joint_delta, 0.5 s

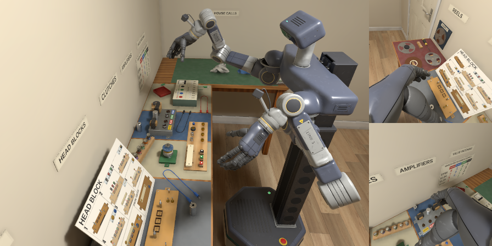R joints 29 102 -42 79 52 -115 95, 576 -185 490, 34 40 -85, 61 -78 -12, 96, tips 15 -12 123, 21 106 124, 4 106 125, -13 107 122, -28 104 102. L joints 96 84 -34 122 80 -104 110, 376 395 417, 67 -37 -65, -28 -93 24, 96, tips 15 12 123, 21 -106 124, 4 -106 125, -13 -107 122, -28 -104 102. Torso joints 557. Base. Camera 484 1017 972, 3 -80 -59, -100 -4 -1

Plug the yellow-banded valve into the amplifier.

R504500504506502496502500 L503501506503505497501500 B581535566
